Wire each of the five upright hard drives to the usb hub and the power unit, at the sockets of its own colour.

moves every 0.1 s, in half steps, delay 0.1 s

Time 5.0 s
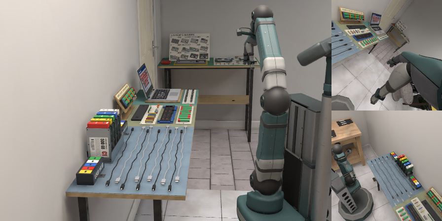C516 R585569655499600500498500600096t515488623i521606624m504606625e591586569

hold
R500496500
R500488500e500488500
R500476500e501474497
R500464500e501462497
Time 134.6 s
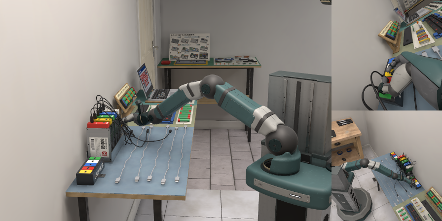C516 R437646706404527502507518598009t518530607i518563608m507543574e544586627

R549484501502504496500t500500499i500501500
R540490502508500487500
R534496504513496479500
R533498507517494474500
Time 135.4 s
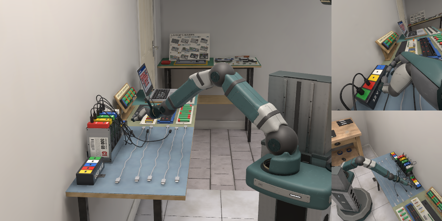C516 R454644708414552504504498600009t518530606i518564608m507544574e553574625

R529496507518488469500
R528498505515486468500
R528498505515486468500
R526498507516486470500
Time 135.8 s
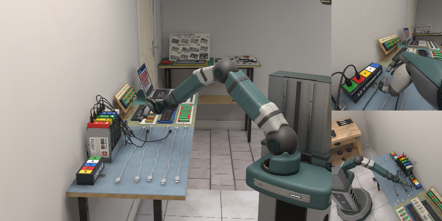C516 R461644709429570504492486599009t518530606i518564608m507544574e556570625

R526498507514484471500
R525496505514484471500
R525498505514482471500
R525500505513482469500
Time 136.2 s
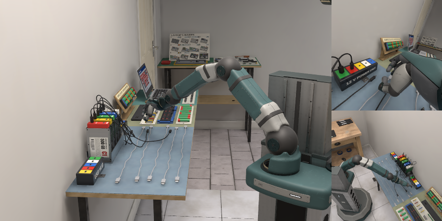C516 R467644711445583506477478595009t518530606i518564608m507544574e559568624

R525500505513482469500
R525498505512482471500
R525500505512480471500
R525502505513480472500
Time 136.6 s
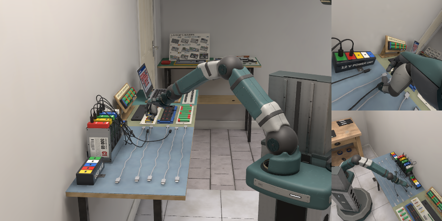C516 R473645712464593508459476588009t518530606i518564608m507544574e561567624

R525502505513480472500
R527502504510478472500
R528506505510478472500
R528506505511478473500
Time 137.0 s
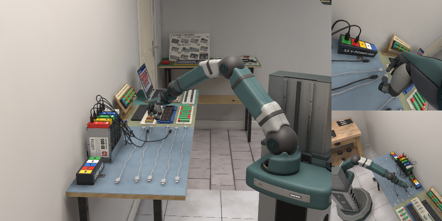C516 R480645713483598513440480578009t518530606i518564608m507544574e562566625

R528508505511478473500
R529510504508478473500
R531512506508476473500
R531514506509476474500
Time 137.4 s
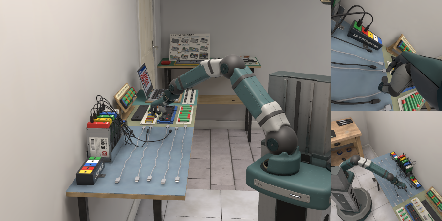C516 R487647714501598519425488565009t518530606i518564608m507544574e563566625

R528516505507478478500
R522514504505484482500
R517512503502490489500
R511506502501494494500
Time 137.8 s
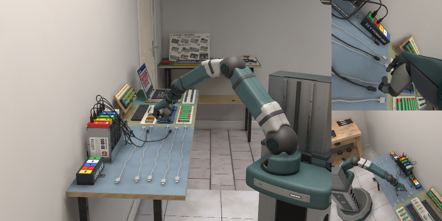C516 R493650716513596525415498553009t518530606i518564608m507544574e564567626

R506504501502496496500
R503502501501498497500
R500500500
hold
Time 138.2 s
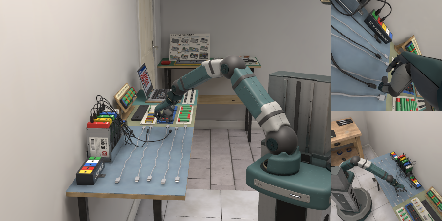C516 R494651716515596526414500551009t518530606i518564608m507544574e564567627

hold
hold
R512504492
R523512487502500499500
R530528484
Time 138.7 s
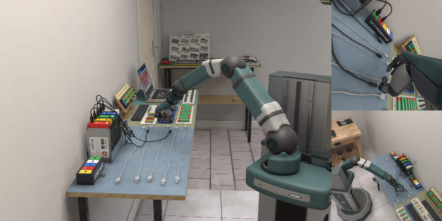C516 R495652715515595526414500551009t518530606i518564608m507544574e564566626

R530544484
R518546491
R507540496
R502534499
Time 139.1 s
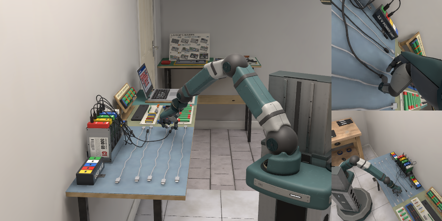C516 R500661712515595527414500551009t518530606i518564608m507544574e566565626

R502526499
R506516498500500500500
R509508499
R512508499
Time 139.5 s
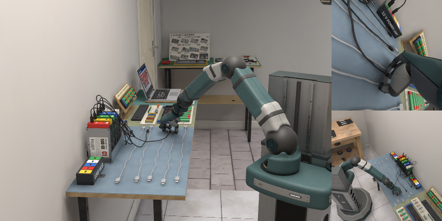C516 R501665712515595527414500551009t518530606i518565608m507544574e565567627

R512512499i500498500
R510512501499500498500
Rt500505500i500499500
hold
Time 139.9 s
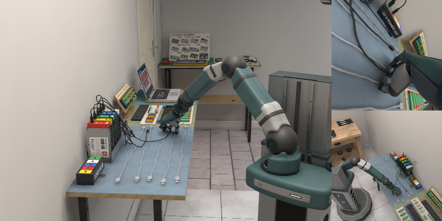C516 R501666712515595527414499551010t518530606i517567608m507544574e565566627

Ri500499500
Rt500501500i500500501
Ri500500501
Rt500497500
Ri500498500m500500499
Rt499501501i499501501m499500500
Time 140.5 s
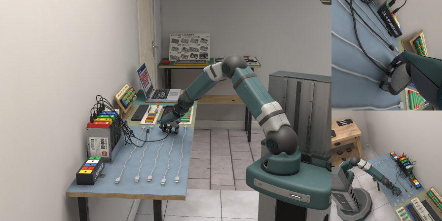C516 R501666712515595527414499551007t518534606i518568607m507544574e565566627

hold
Rt500503500m500500501
hold
Ri500501501
hold
Rt500496500i500500501
Rt500498499i500498501m500500498
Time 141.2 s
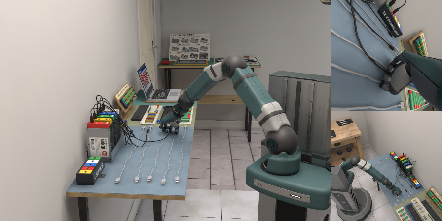C516 R502666712515595527414499551006t518535606i517569606m506544574e565566627

Rt500501498i500496500m500500497
Rm500500497
Rm500500497
Rm500500497
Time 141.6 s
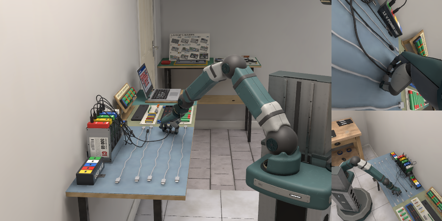C516 R501666712515595527414499551005t518535604i517568606m506544571e565567627

Rm500500497
Rm500500497
Rm500500497
Rm500500497
Rm500500497
Rm500500497
Rm500501498
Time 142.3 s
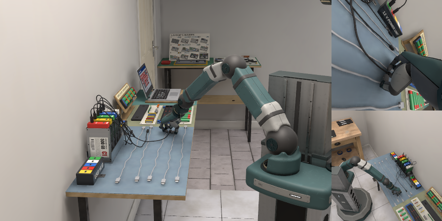C516 R501666712515595527414499551005t518536604i517568606m506544565e565567627

Rm500501498
Rm500501499
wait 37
R507506500
R506504498
Ri500496500
R506504501
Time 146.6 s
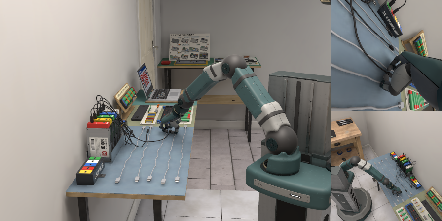C516 R502666712515595527414499551006t518536604i517569606m506545563e565566627

R506502501
R506500501
R504494499t500501500
R503486501t500500502i500502501m500499512
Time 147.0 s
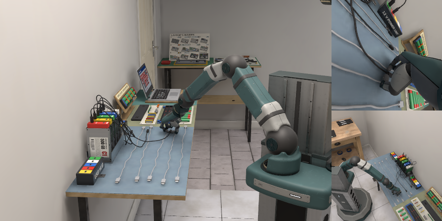C516 R502666712516595527414500551004t518536604i518566606m506545563e565566627

R500482500
R500482500t500500502
Rt500501501
hold
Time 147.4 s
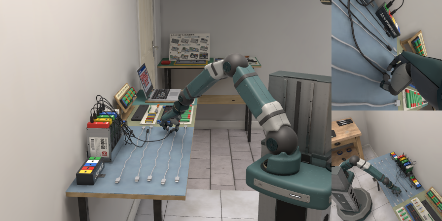C516 R502662712516595527414500551005t518536606i518568607m506544574e566565626

R500500500t500498500
Rt500498499i500498500m500500499
Rt500501498i500496499m500500497
Ri500495499
Rt500501501i500496501m500500501
Ri500496501
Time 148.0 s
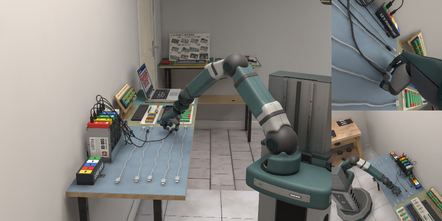C516 R502662712516595527414500551003t518536605i518565607m506544572e566565626

Ri500496501
Ri501495500
Rt500501500i501495500
Ri501495500
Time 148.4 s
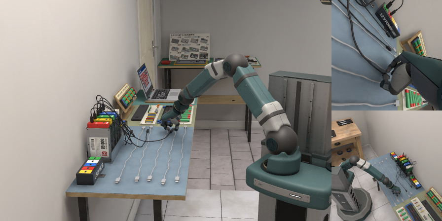C516 R502662712516595527414500551000t518536607i518560608m506544574e566565626

Rt500497500i500495500
Ri500495500
Rt500498500i500499500
Rt500501499i500500499
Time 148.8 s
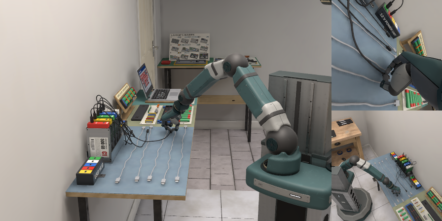C516 R502662712516595527414500551000t518535607i519554608m506544574e566565626

R498502501498502501500t500500499i500503499
R497506502t500497500i499507500
R495508503498502501500t500495501i499509501
R496508501498502501500t500496500
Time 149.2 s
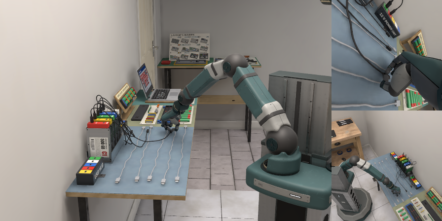C516 R502663712516595526414500552001t518534606i519556607m506544574e566565626

R497510499
R498510501t500499500
R498510501
R500508500
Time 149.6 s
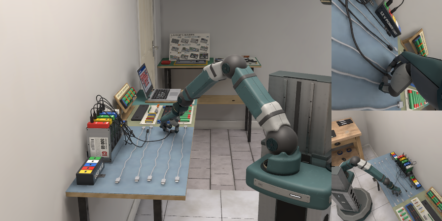C516 R501665712515596525415500552008t517531606i518563608m506544574e565567627

R502508499
R502512499i500501500
hold
Rt500501500i500500501
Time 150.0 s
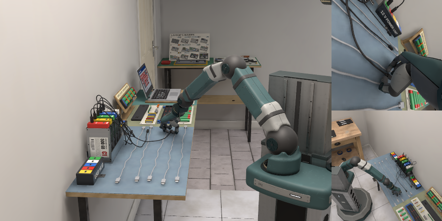C516 R501666712515596525415499552008t517530606i518563607m506544574e565567628

Rt500505500i500496501
hold
Ri500498501
Rt500502500i500501500
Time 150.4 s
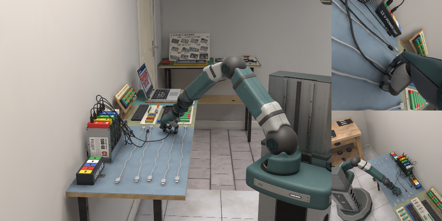C516 R501666712515596525415499553003t518534606i518562607m506544574e565567628

hold
Rt500497500i500500501
Rt500498499i500497500m500500499
Rt500502500i500496501m500499500
Ri500501501
hold
Rt500502500
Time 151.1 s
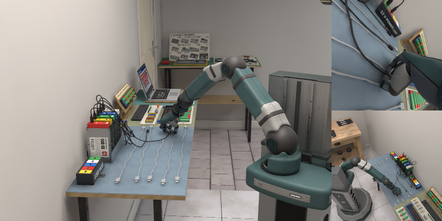C516 R501666712515596525415499553002t518536606i518562607m507543574e565567628

hold
hold
Rt500497499i500500501
Rt500499499i500497500m500500498
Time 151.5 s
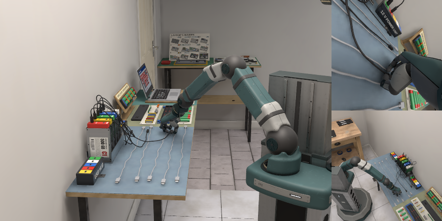C516 R501666712515596525415499553000t518538606i518563607m507543574e565567628

Rt500501500i500496501m500501500
hold
Ri500501501
Rt500501500
hold
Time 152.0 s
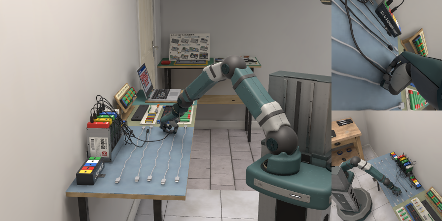C516 R501666712515596525415499553000t518538606i518562607m507544574e565567628

Rt500496500
Rt500498499i500498500m500500499
Rt501501498i501496499m500500497
Ri501495499
Rm500500497
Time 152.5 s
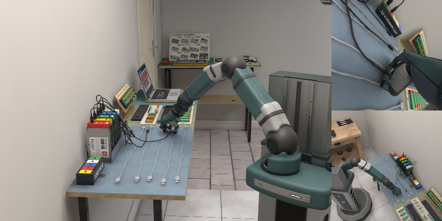C516 R501666712515596525415499553002t518537605i518563607m507544573e565567628

Rm500500497
Rt500501500m500500497
Rm500500497
Rt499500502i500501501m500499505
Rt499500502
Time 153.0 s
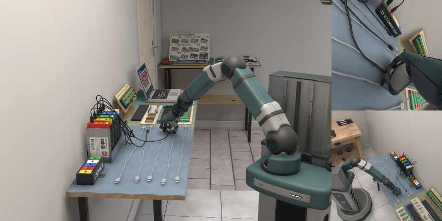C516 R501666713515596525415499553000t518539604i518562607m507544568e564567628

hold
Rt500502501i500501501
hold
Rt500503500
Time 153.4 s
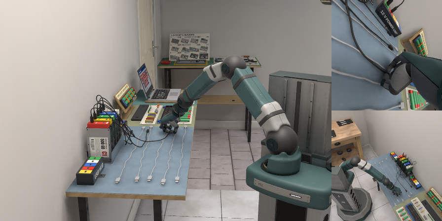C516 R501666712515596525415499553000t518539606i518563607m507543574e565567628

Rt500503500i500501501
hold
Rt500498500
Rt500500498i500498500m500500499
